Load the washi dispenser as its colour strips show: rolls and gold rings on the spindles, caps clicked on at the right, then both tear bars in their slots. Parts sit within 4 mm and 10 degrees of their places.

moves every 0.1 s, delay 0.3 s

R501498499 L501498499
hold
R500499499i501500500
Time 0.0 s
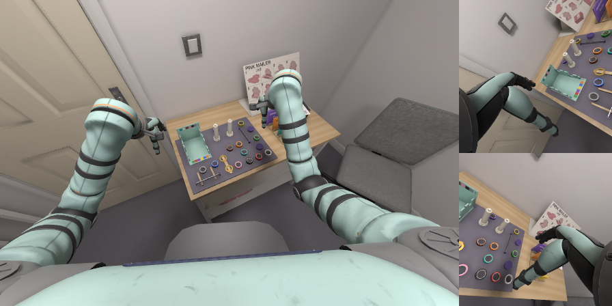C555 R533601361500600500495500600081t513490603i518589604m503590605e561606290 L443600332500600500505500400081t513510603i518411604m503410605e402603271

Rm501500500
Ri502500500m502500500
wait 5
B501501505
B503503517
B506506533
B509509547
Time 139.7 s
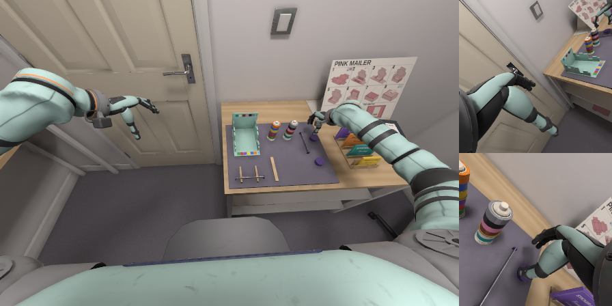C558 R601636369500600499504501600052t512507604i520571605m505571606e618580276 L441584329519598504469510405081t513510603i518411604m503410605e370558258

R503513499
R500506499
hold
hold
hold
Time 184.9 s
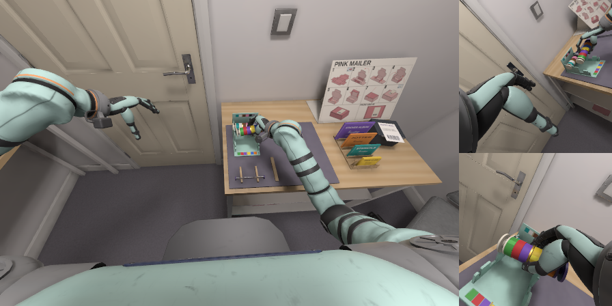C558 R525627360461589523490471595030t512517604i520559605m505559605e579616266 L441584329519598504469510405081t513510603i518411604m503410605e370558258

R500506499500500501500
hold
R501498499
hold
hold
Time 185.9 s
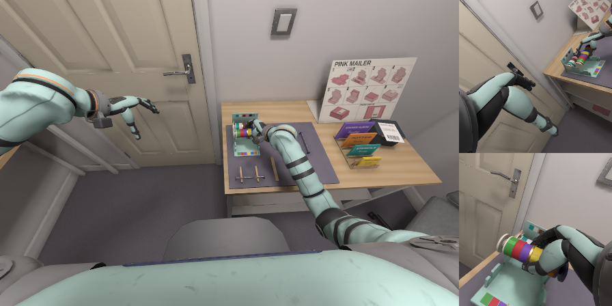C558 R523631360454586521496474596030t512517604i520559605m505559605e576618264 L441584329519598504469510405081t513510603i518411604m503410605e370558258

R501509500
R501510499500500501500
R501510498
R501509499
R501509499
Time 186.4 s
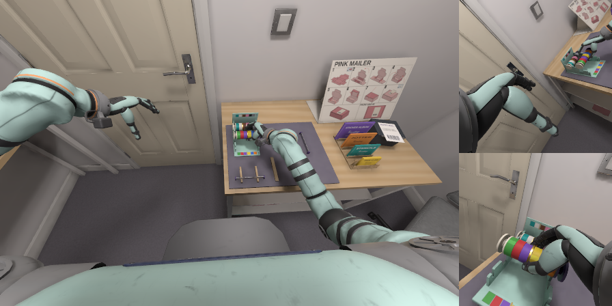C558 R523636360446582520496474596029t512517604i520559605m505559605e578618263 L441584329519598504469510405081t513510603i518411604m503410605e370558258

R501509499
R501509499
R500508499
R500507499
R501506499
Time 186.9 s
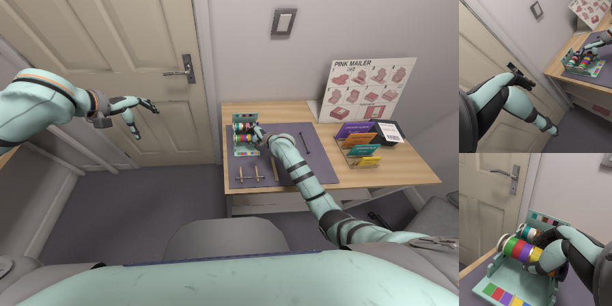C558 R523642360446582520496474597029t512517604i520559605m505559605e578618262 L441584329519598504469510405081t513510603i518411604m503410605e370558258

R501503499
hold
hold
hold
hold
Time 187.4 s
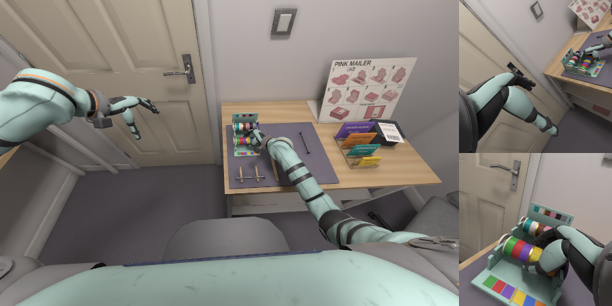C558 R523646360446582520496474597029t512517604i520559605m505559605e578618262 L441584329519598504469510405081t513510603i518411604m503410605e370558258

Rt501516496i499492498m500493498
Rt500501500i500499500m500499500
Rt500499500i500501500m500501500
Rt500499500i500502500m500502500
Rt500499500i500502500m500502500
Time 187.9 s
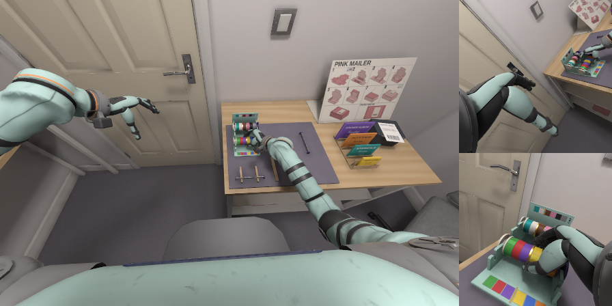C558 R523646360446582520496474597030t512517604i520560605m505559605e578618262 L441584329519598504469510405081t513510603i518411604m503410605e370558258

Rt500498500i500502500m500502500
Rt501494500i500506500m500507500
R501499499t501495500
Rt501497500
hold
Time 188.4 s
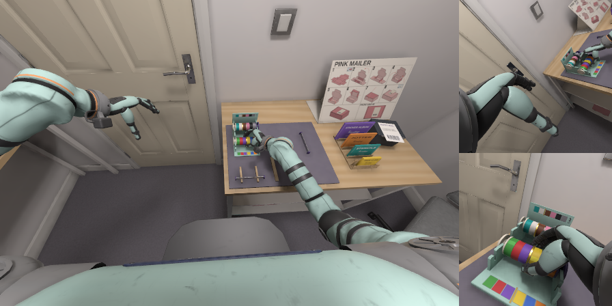C558 R523646360446582520496474597036t512514605i520563605m505562606e578618262 L441584329519598504469510405081t513510603i518411604m503410605e370558258

R502496499t500501500
R505491498
R508488496
R508488496
R506491497
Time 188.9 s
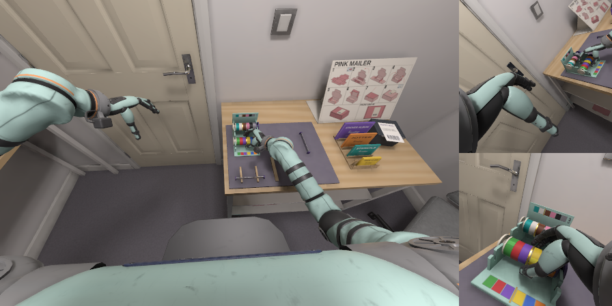C558 R523646360446582520496474597046t513510605i520568605m505568606e578618262 L441584329519598504469510405081t513510603i518411604m503410605e370558258

R503495498
hold
hold
R503491493499500497500t500502500i500498500m500497500
R505483485498500494500t500508500i500492500m500492500
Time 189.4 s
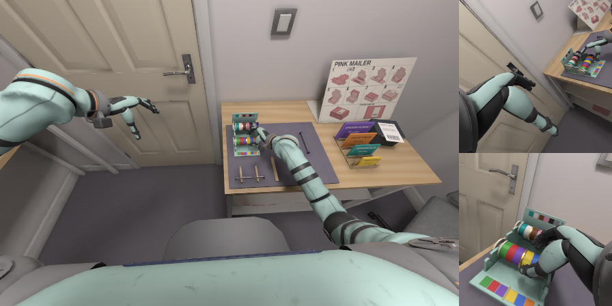C558 R526641359446582520496474597045t513511605i520568605m505569606e581618261 L441584329519598504469510405081t513510603i518411604m503410605e370558258

R503482475496501491500t500512500i500488500m500488500
R500484466495502488500t500512500i500488500m500488500
R496489457495501486500t500503499i500498499m500498499
R493493452494501485500t501511497i499494499m500494498
R491498450493502484500t500503500i500497500m500497500
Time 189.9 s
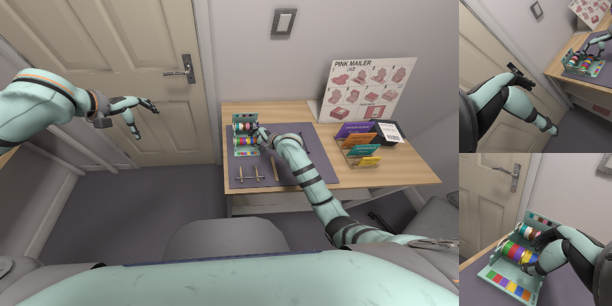C558 R527636352453587517495478597032t513517605i520561605m505561606e581619257 L441584329519598504469510405081t513510603i518411604m503410605e370558258

R491503451493502484500t500507499i499496500m500496499e485506479
R493507457493501484500t501514496i499493498m500492498e493503486
R495509464494501485500t500499500i500500501m501500500e497502492
R497509473495501488500t500505498i500497499m500497499e499501497
R499509482496501491500t499492503i501504501m500504502e498501498
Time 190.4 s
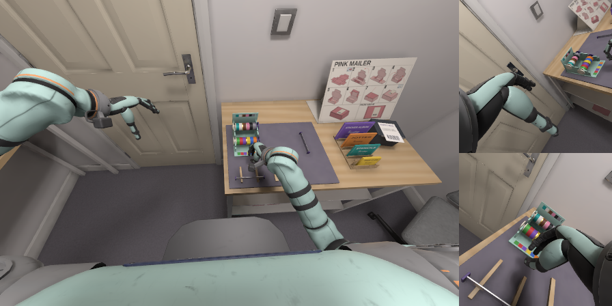C558 R525635327480598508494490599014t513527604i520553605m505553605e575623244 L441584329519598504469510405081t513510603i518411604m503410605e371558258

R500509490497500495500e499500498
R500510495
R501506498
R501501499
Rt500499500
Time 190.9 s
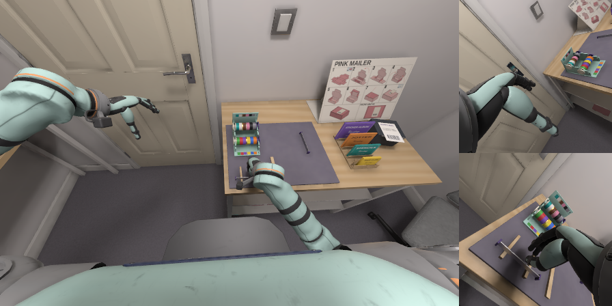C558 R524640314500600501495499600011t513529604i520552605m505552605e574623241 L441584329519598504469510405081t513510603i518411604m503410605e370558258

hold
hold
R501506499
R501513499
R501513500500501500500
R501510499
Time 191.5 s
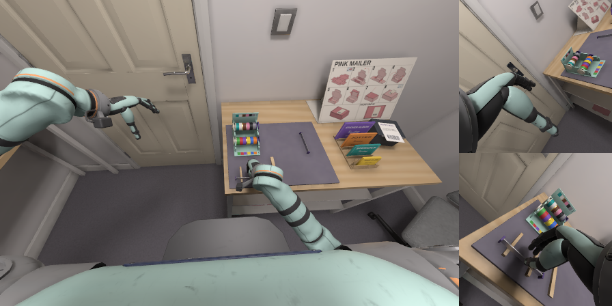C558 R524642314500600500495500600015t512526605i520553605m505553606e575623241 L441584329519598504469510405081t513510603i518411604m503410605e371558258

R501505499
hold
hold
Rt500504500i500498500m500497500
R501498499t500506500i500495500m500495500
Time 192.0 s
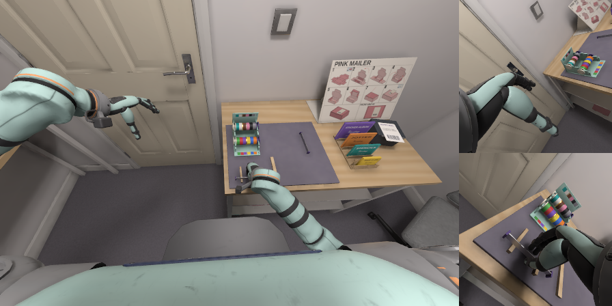C558 R524648314500600500496500600015t512526605i520553605m505553606e577623240 L441584329519598504469510405081t513510603i518411604m503410605e370558258

Rm500494500
Rt500506500i500495500m500494500
R500500499t500505500i500495500m500494500
Rt500505500i500495500m500495500
Rt500501500i500495500m500499500
R501498500t501505498i499499499m500497498
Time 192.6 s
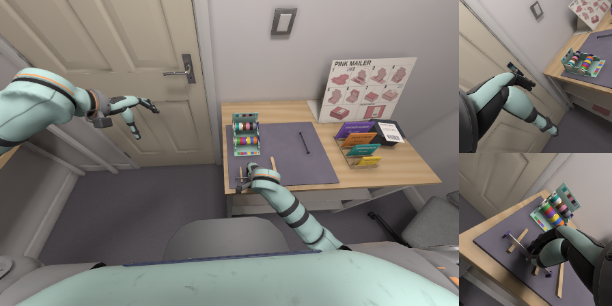C558 R524648314500600500496500600002t513532605i520548605m505546606e577623240 L441584329519598504469510405081t513510603i518411604m503410605e370558258

Rt501510496i499498498m500496497
R501498499t501513495i499497498m500494497
hold
R501496499i499495498m499494497
R501492502
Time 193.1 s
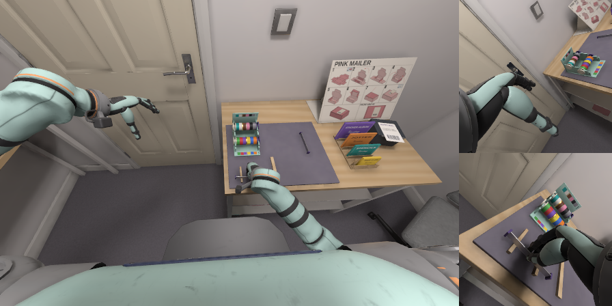C558 R524648314500600500496500600000t513534605i520546605m506545606e576623240 L441584329519598504469510405081t513510603i518411604m503410605e370558258

R500487506
R498484517e491500519
R497483529
R498483539e494494541
R499483546e500488549
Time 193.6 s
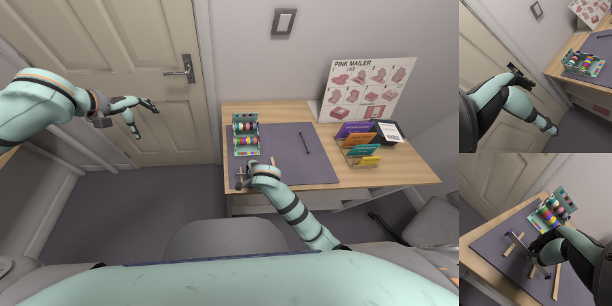C558 R523644316500600500496500600000t513535604i520546605m505545606e575623242 L441584329519598504469510405081t513510603i518411604m503410605e370558258

R501483548e497486547
R501483547e494485542
R500482547
R500482546
R500485543
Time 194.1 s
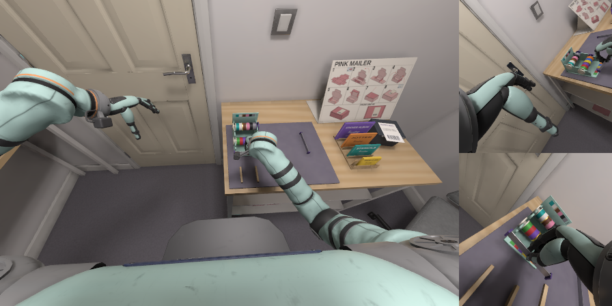C558 R523636340500600499496501600000t513535604i520546605m505545606e571619264 L441584329519598504469510405081t513510603i518411604m503410605e370558258

R501487538
R501491529
R501496519
R501502509
R502506502
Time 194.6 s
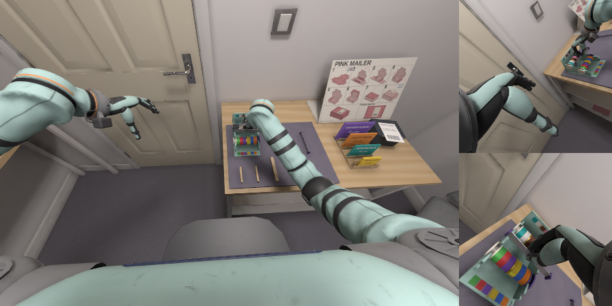C558 R522628364500600499496501600000t513535604i520546605m505545606e567608284 L441584329519598504469510405081t513510603i518411604m503410605e371558257

R502505499
R501501499
hold
hold
hold
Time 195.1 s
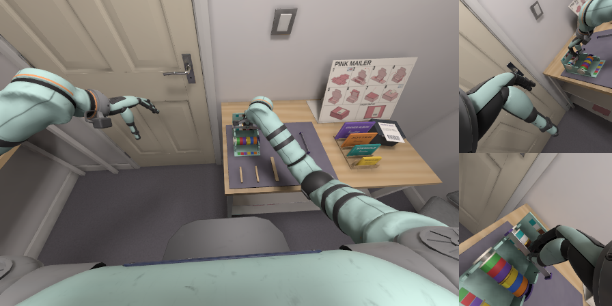C558 R522630368500600500496500600000t513535604i520546605m505545606e566606287 L441584329519598504469510405081t513510603i518411604m503410605e370558257

R500502499501497499500
R500506499502495498500
R501506499502496499500
R501505499502497499500
R500504500501498500500
R500504500
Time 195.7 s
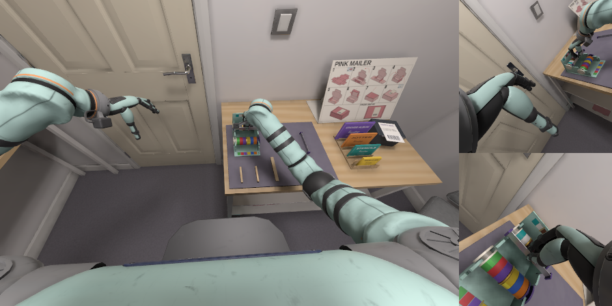C558 R522632368502600502491499600000t513535604i520546605m505545606e567606287 L441584329519598504469510405081t513510603i518411604m503410605e370558257

R501504500
R501504499
R501504499
R501504499
R501502499
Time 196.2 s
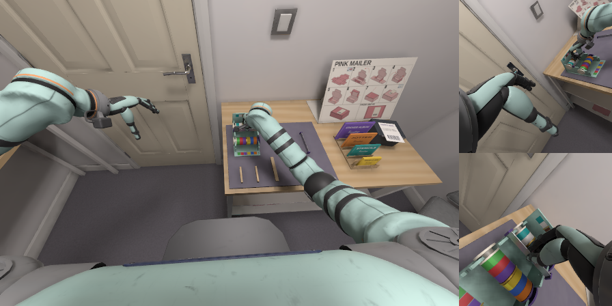C558 R522636369502600503489498599000t513535604i520546605m505545606e568606286 L441584329519598504469510405081t513510603i518411604m503410605e370558257

hold
hold
hold
hold
hold
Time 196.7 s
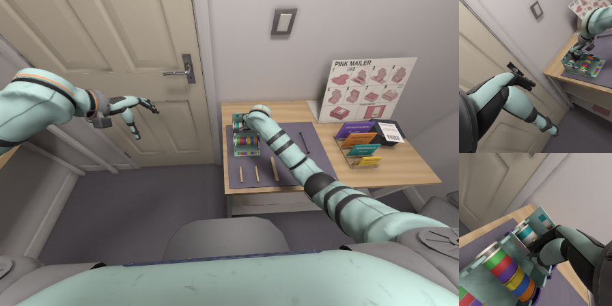C558 R522637369502600503489498599000t513535604i520546605m505544605e569607286 L441584329519598504469510405081t513510603i518411604m503410605e370558258

R502499499
hold
hold
Rt500508497i499496499m500495498
Rt500503499i500499500m500498499
Rt500499500i500501500m500501500
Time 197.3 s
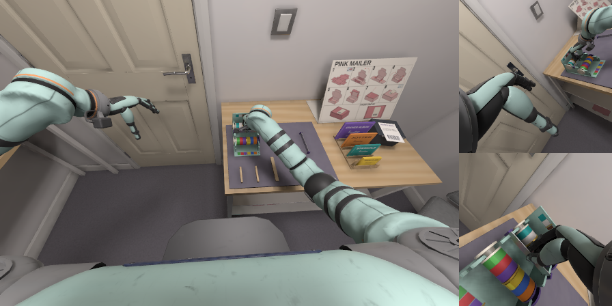C558 R522637368502600503489497599000t513535604i520546605m505544605e569607286 L441584329519598504469510405081t513510603i518411604m503410605e370558258

Rt500499500
Rt500499500i500502500m500502500
Rt500498500i500503500m500503500
Rt500496500i500504500m500506500
Ri500502500m500507501
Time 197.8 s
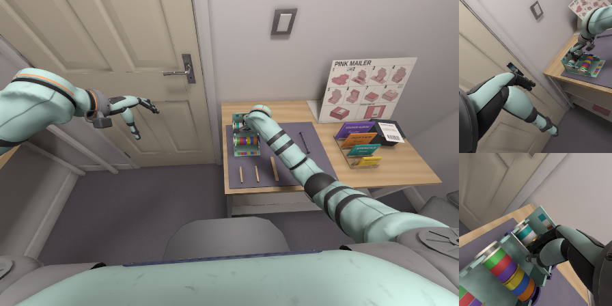C558 R522637368502600503489497599001t513532605i520547605m506545605e569607286 L441584329519598504469510405081t513510603i518411604m503410605e370558258

R501499499m500507501
Rt500499500m500508502
hold
R501499500m500507502
Rm500508503
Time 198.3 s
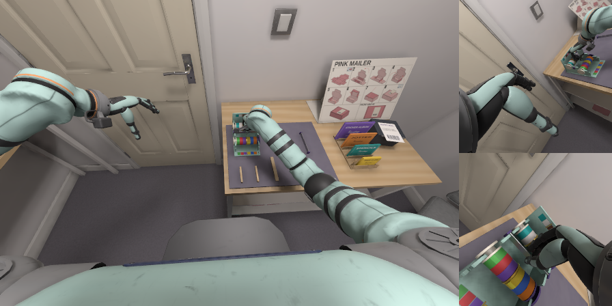C558 R522637368502600503489497599007t513529605i520550605m505547604e569607286 L441584329519598504469510405081t513510603i518411604m503410605e370558258

R501499500
R501498499e503498502
R502492498m500507502
R503485498500501500500
R505485498500505500500m500501500
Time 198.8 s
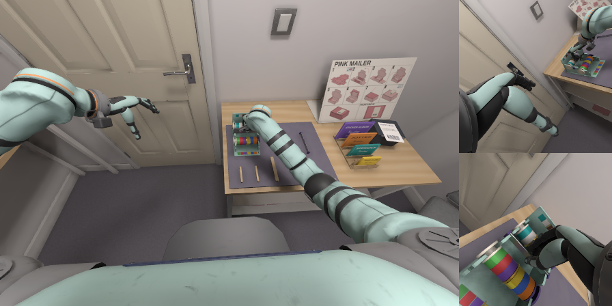C558 R522637368502600503489497599009t513529605i520550605m505550605e569607286 L441584329519598504469510405081t513510603i518411604m503410605e371558258

R509490497500509500500m500496499
R514495497500513500500i500501500
R518497498500517500500m500496499
R521498498500518500500
R524499498500519500500
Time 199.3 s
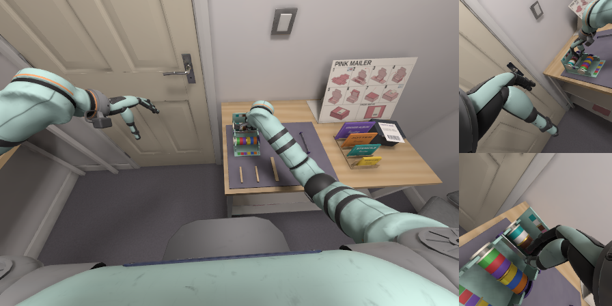C558 R525632367502600502499498600011t513529605i520550605m505554606e569607285 L441584329519598504469510405081t513510603i518411604m503410605e370558257

R528501497500519500500e501503496
R532502497500519500500e507502497
R536502497500519500500e507502495
R539503496500518500500
R540504496500518500500
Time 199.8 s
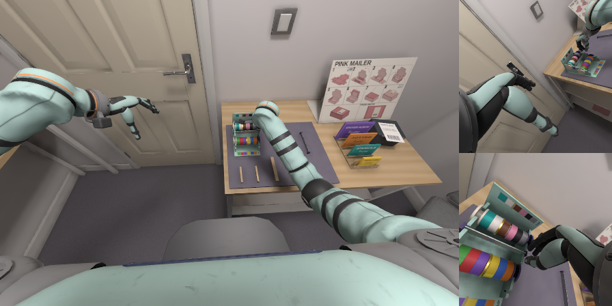C558 R539632366502600501534498594010t513529605i520551605m505551606e567609282 L441584329519598504469510405081t513510603i518411604m503410605e371558257

R540505496500519501500
R540505496500519500500
R540504496500519500500
R540504495500519500500e507499500
R539504495500519500500
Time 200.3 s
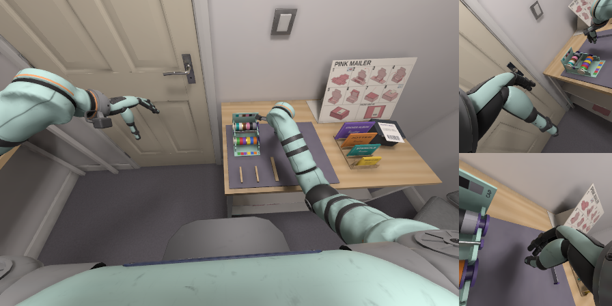C558 R560635364501600501565499576010t513529605i520551605m505551606e570611279 L441584329519598504469510405081t513510603i518411604m503410605e370558258

R537504496500518500500
R533504497500518500500
R529504497500519500500
R525504498500519500500
R522505498500518499500
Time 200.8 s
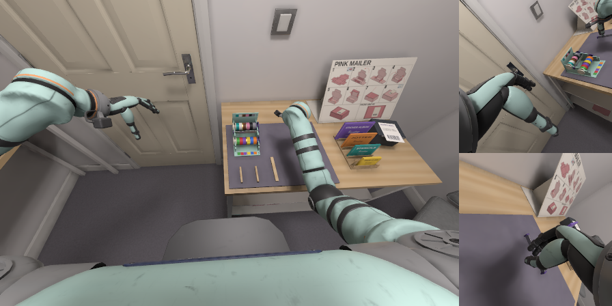C558 R581638362500600500588500548010t513529605i520551605m505551606e572611278 L441584329519598504469510405081t513510603i518411604m503410605e370558258

R518505498500518500500
R514504499500515500500
R511504499500511500500
R507506498500507500500
R503508498500504499500
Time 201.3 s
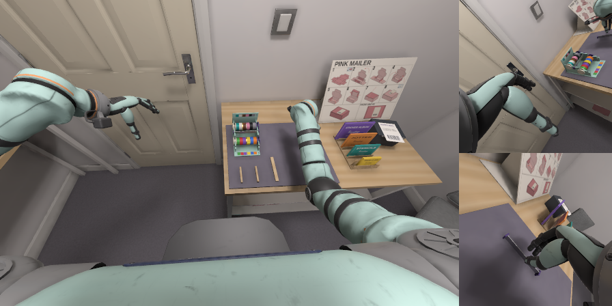C558 R593641362499600500599501514010t513529605i520551605m505551606e570608283 L441584329519598504469510405081t513510603i518411604m503410605e370558257

R502506499e505499501
R501501500501500500500
hold
hold
hold
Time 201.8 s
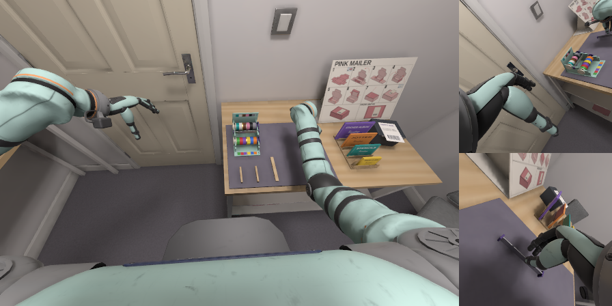C558 R596645361500600500600500505010t513529605i520551605m505551606e570607285 L441584329519598504469510405081t513510603i518411604m503410605e370558257

hold
hold
R500498499
R499498499
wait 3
Re511496501
Re524493502
R502499499e529490503
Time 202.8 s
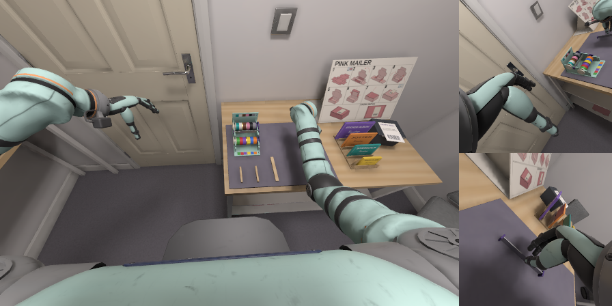C558 R596645361500600500600500505010t513529605i520551605m505551606e571607285 L441583329519598504469510405081t513510603i518411604m503410605e370558257

R502499499e529487504
Re528484505
Re528481507
Re526478508
Re522478508
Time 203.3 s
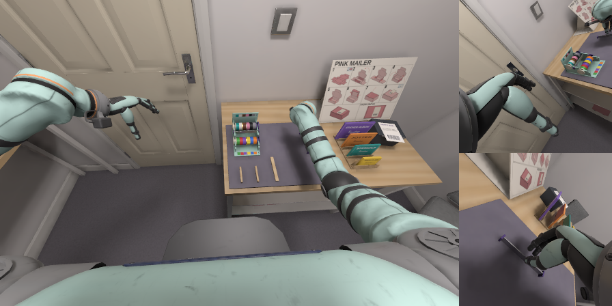C558 R595645362501600500600499505010t513529605i520551605m505551606e582603286 L441584329519598504469510405081t513510603i518411604m503410605e370558257

hold
R501498499
hold
hold
R501505499t500497500i500502500m500502500
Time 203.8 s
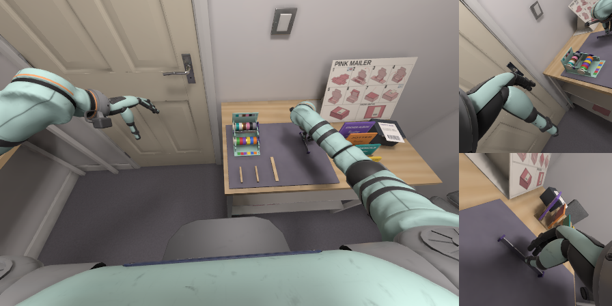C558 R595645361500600500600500505010t513529605i520551605m505551606e594594289 L441584329519598504469510405081t513510603i518411604m503410605e370558257

R502512500
R501512500
R500509499
R500504499
hold
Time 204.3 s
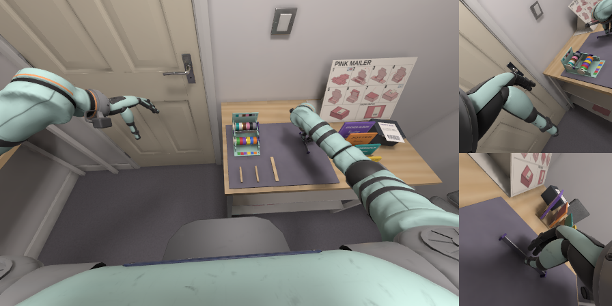C558 R596648362500600500600500505013t513527605i520552605m505552606e593594289 L441584329519598504469510405081t513510603i518411604m503410605e370558257

hold
Rt500504500i499497500m500496500
Rt500507500i499495500m500494500
Ri500495500
R500499499t500506500i500495500m500494500
Rt500506500i500495500m500494500
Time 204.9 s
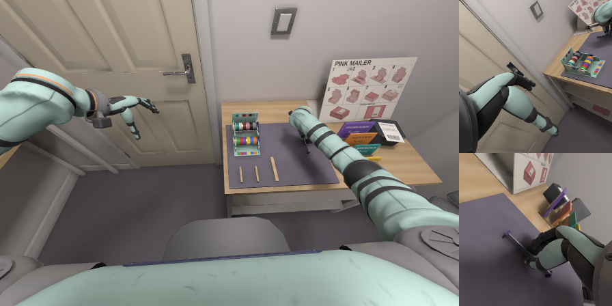C558 R596651362500600500600500505013t513526605i520552605m505552606e592594289 L441584329519598504469510405081t513510603i518411604m503410605e370558257

R500499499i500495500
Rt500504498i500499499m500498498
Rt501508497i499498499m500497497
R500498499t501512495i499497498m500495496
Ri499496498
